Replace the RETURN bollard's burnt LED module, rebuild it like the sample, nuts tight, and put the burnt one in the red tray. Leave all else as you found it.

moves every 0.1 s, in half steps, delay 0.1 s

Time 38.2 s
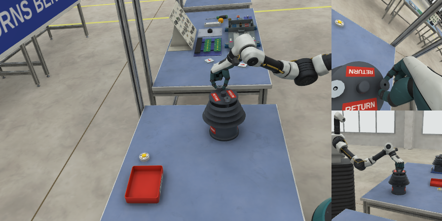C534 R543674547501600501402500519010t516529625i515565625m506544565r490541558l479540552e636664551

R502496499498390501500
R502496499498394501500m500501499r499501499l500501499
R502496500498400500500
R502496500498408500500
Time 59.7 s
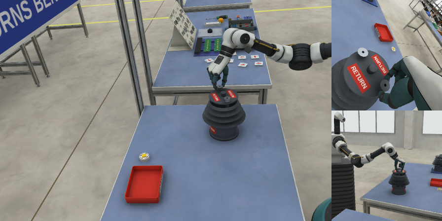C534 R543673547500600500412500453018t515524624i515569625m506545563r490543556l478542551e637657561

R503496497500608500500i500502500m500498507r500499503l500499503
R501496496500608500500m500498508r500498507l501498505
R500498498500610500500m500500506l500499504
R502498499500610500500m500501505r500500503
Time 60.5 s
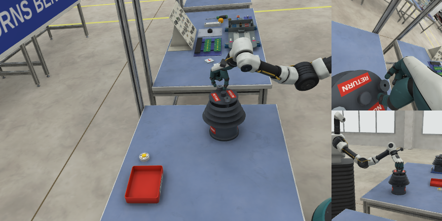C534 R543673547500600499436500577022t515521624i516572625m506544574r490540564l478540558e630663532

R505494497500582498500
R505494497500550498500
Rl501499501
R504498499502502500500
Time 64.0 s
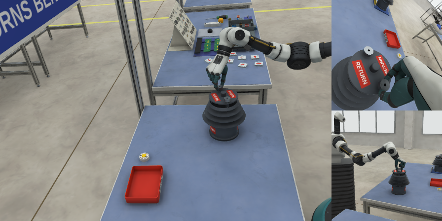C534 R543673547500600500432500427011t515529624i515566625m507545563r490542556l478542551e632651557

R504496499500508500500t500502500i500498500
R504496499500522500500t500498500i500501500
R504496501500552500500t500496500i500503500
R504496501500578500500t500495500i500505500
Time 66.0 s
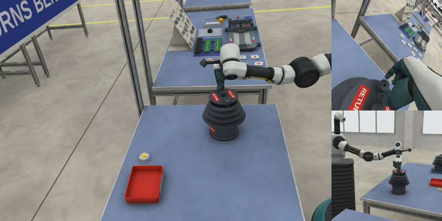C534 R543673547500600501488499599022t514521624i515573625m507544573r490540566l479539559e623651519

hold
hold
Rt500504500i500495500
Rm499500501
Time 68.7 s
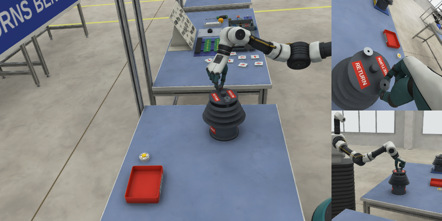C534 R543672547500600500432500427010t515529624i515565625m506545563r490543556l478542551e632651557

hold
R504470499
R507448506500504500500
R519446533500508500500
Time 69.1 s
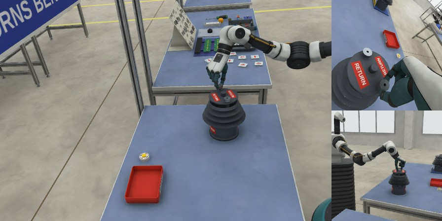C534 R543670547500600500432500427010t515529624i515565625m506545563r490543556l478542551e632650557

R532470565500512500500
R540514585500514500500
R538552583500516500500
R534582567500516500500
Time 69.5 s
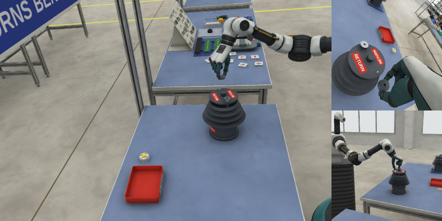C534 R548667560500600500426500433010t515529624i515565625m506545563r490543556l478542551e637647567

R527596553500516500500
R522602540500516502500
R517608533500516502500
R515610524500514500500
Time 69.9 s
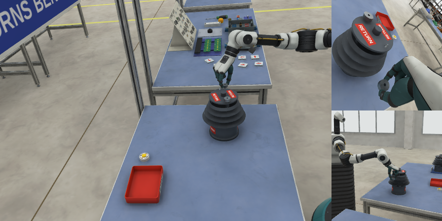C534 R553687570500600500419500441010t515529624i515565625m506545563r490543556l478542551e650646581

R510614517500514500500
R508612510500514500500
R507608506502514500500
R506592501502512500500
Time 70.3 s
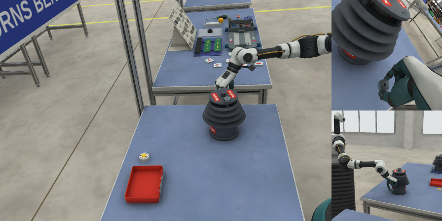C534 R554712574500600500413500450010t515529624i515565625m506545563r490543556l478542551e654656579

R504576499502510500500
R502550499
R502532499
R502512499
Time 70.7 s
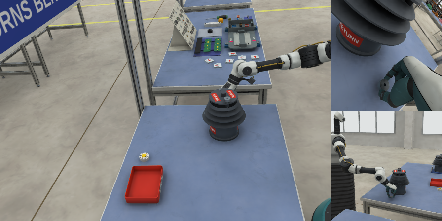C534 R554725574500600500411500454010t515529624i516565625m506545563r490543556l478542551e653663574

hold
hold
hold
R502498499t501510497i501489497
Rt500503499i500496499
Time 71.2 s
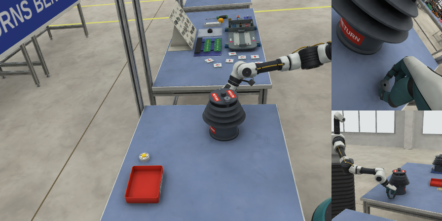C534 R554725574500600500411500454011t515529624i516565625m506545563r490543556l478542551e653664574

Rt500499500i500501500
Rt500497500i501504500
Rt500496500i500505500
Rt500493500i500507500m500499505r500498504l500499504
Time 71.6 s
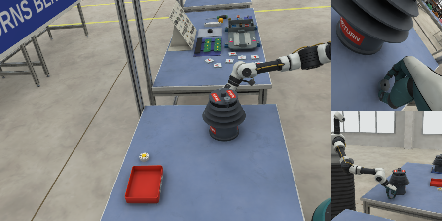C534 R554726574500600500411500454016t515526624i516568625m506545563r490543556l478542551e653664574

Rt500495500m500498507r500499503l500499503
Ri500502500m500499509r500498507l501498506
R504490499m500500506r500499504l500500503
R504468499500502500500m500501504r500500504l500500503
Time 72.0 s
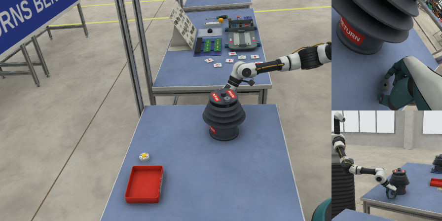C534 R554726574500600500411500454022t515521624i515573625m506543571r490541561l478540555e653664574

R502440499500506500500r500500502l500500502
R502408499500514500500r500500502
R501388494500524500500m500500501r500500502
R501378486500528502500r500500502l501500501
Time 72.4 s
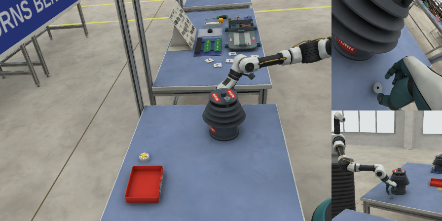C534 R554710574500600500407500462022t515521624i515573625m506544574r490541565l478540558e656655582

R502380476500530502500r500499501
R500382465500530500500r500499501
R498384456498530500500l500499501
R494390445498532500500
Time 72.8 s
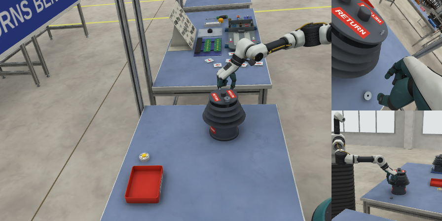C534 R554691569500600501402500479022t515521624i515573625m506543574r490540566l479540559e657642589

R493398435500532500500
R491410422498530500500
R489420413500528500500
R488430401500530498500
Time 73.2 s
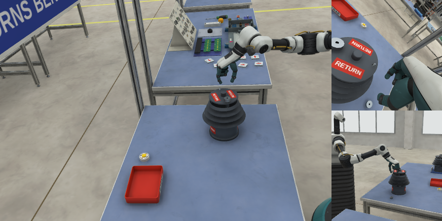C534 R552672557499600500400499500022t515521624i515573625m506543574r490540566l478539560e651649581

R488442392500530498500
R488458384500528498500
R490472385500528498500
R491494399500524498500
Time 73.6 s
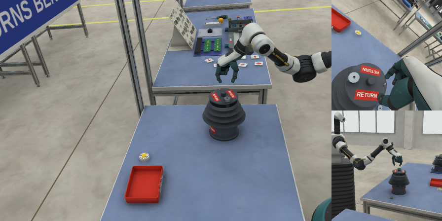C534 R549661534500600499402500522022t515521624i515573625m506543574r490540566l478539560e633665541

R494512421502520499500
R497526450502514500500
R500526473500510500500
R502520490500506500500
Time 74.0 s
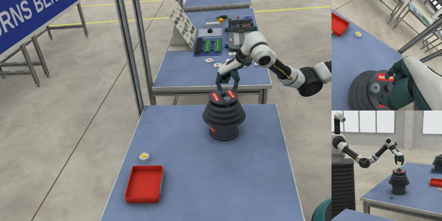C534 R547665523500600500406500533022t515521624i515573625m506543574r490540566l478539560e632667525

hold
hold
hold
R502514499
R504532499
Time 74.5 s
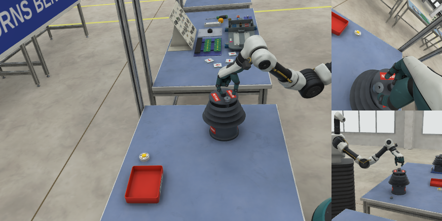C534 R547666522500600500406500534022t515521624i515573625m506543574r490540566l478539560e632668525

R504540499
R504528499
R502512499
hold
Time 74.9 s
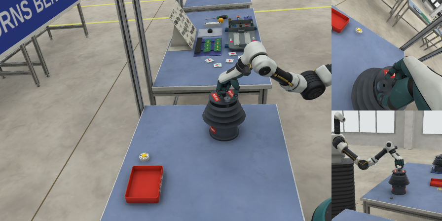C534 R547673522500600500406500534022t515521624i515573625m506543574r490540566l478539560e634671526

R502496499
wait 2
Rt500504500i499495500
hold
Rt500504500i500495500
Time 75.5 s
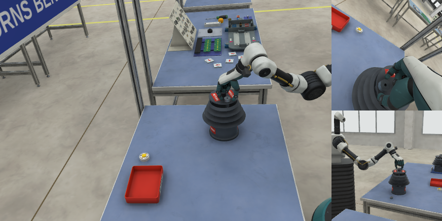C534 R547674522500600500406500534021t515521624i515572625m506543574r490540566l478539560e635672526

Rt500504500i500494500
Ri500494500
Rt500503500i500497500
Rt500504500i500500499
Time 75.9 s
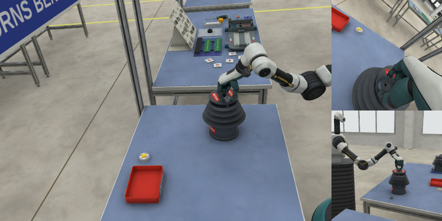C534 R547674522500600500406500534013t515526624i515566626m506543574r490540566l478539560e635672526

hold
Rt501507498i502488497m500500499r500500499l500500499
Rt501515495i503479494m500500497r500500497l501500497
Rt502522492i504472490
Ri504474491m500500497r500500497l501501497
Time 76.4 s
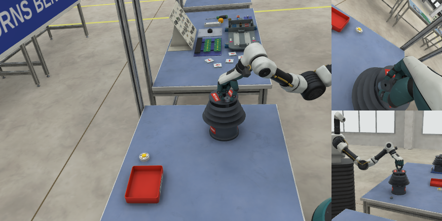C534 R547674522500600500406500534010t515529624i515565625m506544572r490540564l479539558e635672526

R504496499500484500500m500500497r500500497l501501497
R504496499500454500500m500500497r500500497
R502498499500430500500m500500497r500500497l500500498
R502500499500420500500m500500497r500500497l500500498
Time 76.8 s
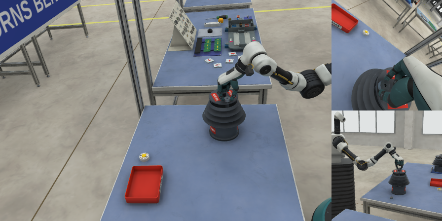C534 R547674522500600501400500509010t515529624i515564626m507544568r490540560l479540554e636671534

R502500499498418500500
R502500499498418500500m500500497r500501498l500501498
R502500499498418500500
R502500499500418500500
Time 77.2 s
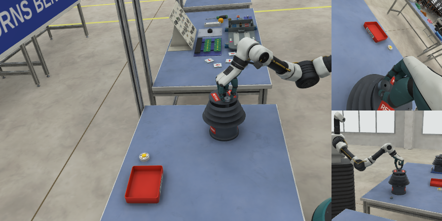C534 R547674522500600500408500462010t515529624i515563625m507544565r490540558l479540552e636668544

R502498499500418500500i504476491m500501498r499501499l500501499
R502496499498418500500
R502496499498418500500
R502496500500418500500t501523492r500501499
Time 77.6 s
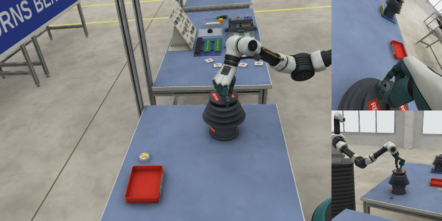C534 R547674522500600500441500419010t516528624i515563625m507545563r490541557l478542551e632660547

R504494499500434500500
R504494499500464500500
hold
hold
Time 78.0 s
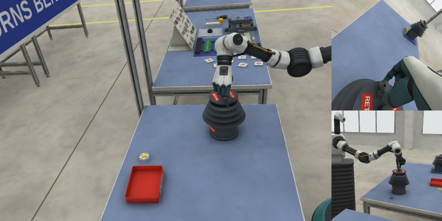C534 R547674522500600500474500403010t516528624i515563625m507545563r490542556l478542551e625650540

hold
hold
R504496499500506500500t500518495i503482494r500501499
R504496499500516500500t500506499i501494499r500501500
R504496501502548500500t500499500i500501500r500499500
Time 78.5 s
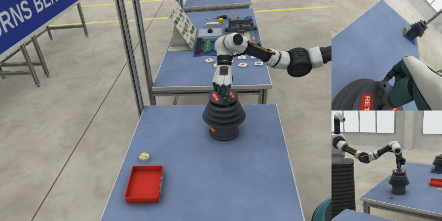C534 R547674522500600500473500404011t516528624i515563626m507545563r490542556l478542551e625650540

R504496501502580500500t501497500i500503500r500499500
R504498499500602500500t501495500i500505500
R504496499500608502500t500492500i500509499m500500502r500500503l500499504
R503496497500612500500t499495500i500508499m500498507r500499504l500499503
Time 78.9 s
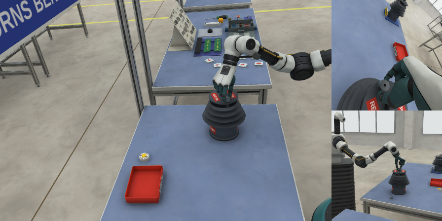C534 R547674522500600500434501425016t516525624i515568626m507545563r490542556l478542551e632660547

R503496497500612500500t499498500i500504500m500499509r500499508l501498506
R503498497500612500500m500499507l500499503
R503498497500614500500i500498500m500500505l500500503
R503496497500614500500r500500502l500500502
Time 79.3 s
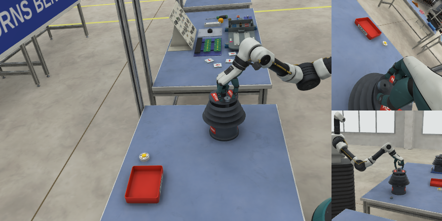C534 R547674523500600500400500491023t516520624i515574626m507543571r490540563l479539557e636670539

R505496497502612499500
R505496497502612499500r500500501
R505496497502614499500l501500501
R503496497500612498500
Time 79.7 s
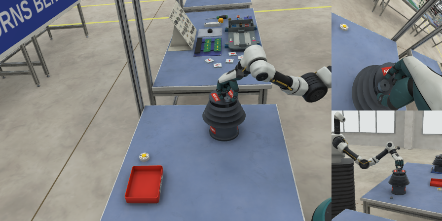C534 R547674522499600499422500562022t516520624i515573625m507543574r490540565l478539558e633670518

R503496497500608498500
R504496499502578499500
R506496499502540499500
hold
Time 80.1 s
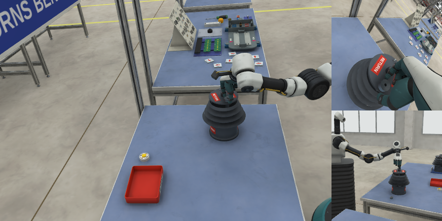C534 R547674522499600500479500598022t516520624i515573625m507543574r490540566l479540559e627656506

hold
hold
Rt500505500i500496500
hold
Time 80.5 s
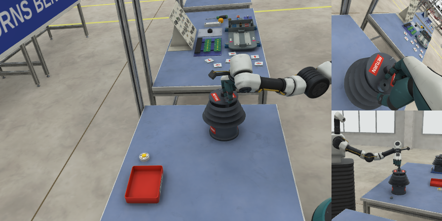C534 R547674522500600500484500599022t516520624i515573625m507543574r490540566l479540559e626655506

Ri500496500
R502496499t500504500i500496500
Rt499504500i500496500
Rt499504500i500495500
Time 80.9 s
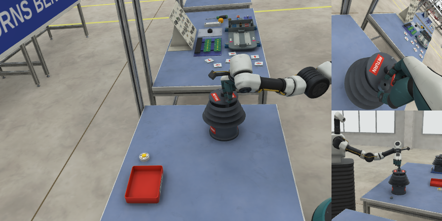C534 R547674522500600500484500599015t516526624i515568625m507543574r490540566l479540559e626655505

Rt500504500i500501500
Rt500503499i500496499
Rt501508497i501490497m500500498r500500498l500500498
Rt501513496i502484496m500500497r500500497
R504496499500488500500m500500497l500500497
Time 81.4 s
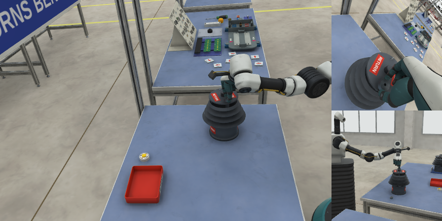C534 R547674522500600500483500599011t515529624i515567625m507543573r490540565l479540558e626655505

R502496499500454500500m500500497r500500497
R502496499500418500500m500500497r500500497l501501498
R504496501500396500500m500500497l501501498
R502496500500388500500m500500497r500500497l500501498
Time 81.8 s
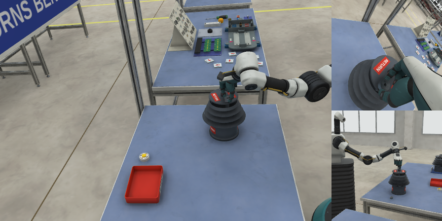C534 R547674522500600500450500586010t516529624i515566625m507543569r490540561l479540555e629662509

R502496499500384500500
R502496499498386500500m500500497r500501497l500500498
R502496499498386500500
R502496499498386500500m500500497r500501498l500501498
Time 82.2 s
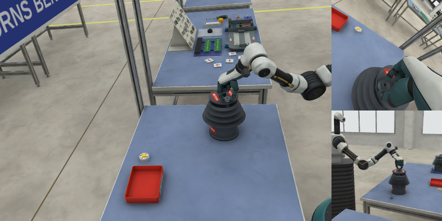C534 R547674523501600500404500527010t516529624i515565625m507543566r490541558l479541553e635671526

R502496499498384500500
R502496499498386500500m500501498r499501499
R502496499498388500500
R502496499498390500500
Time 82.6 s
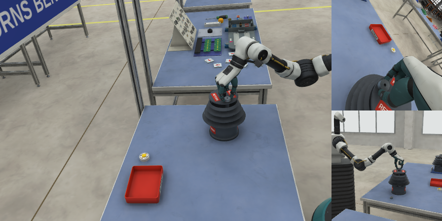C534 R547674523500600501417501444011t516529624i515565625m507544563r490542557l478542551e634664547

R502496499498396500500t499513496m499501500r500501499l500500499
R502496499498404500500
R505496497498422500500
R505496497498454501500
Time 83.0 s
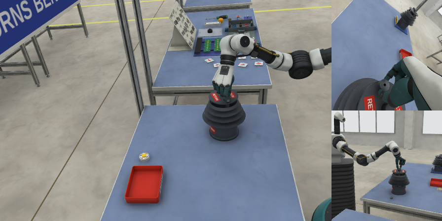C534 R547674523501600500462501407011t516529624i515565625m506545563r490543556l478542551e628655544

hold
hold
hold
R504496499502506500500t500511497i502490497
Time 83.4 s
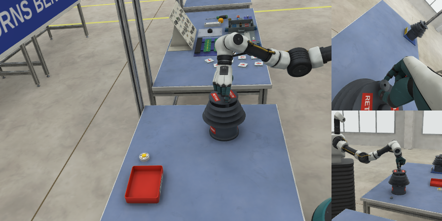C534 R547674522500600499474499403011t515529624i515565625m506545563r490543556l478542551e625650541

R502496499502518500500t500504499i501496499
R502496499500548500500t500499500i500501500
R504496499500578500500t500497500i499503500
R506496501500602500500t500496500i499505500
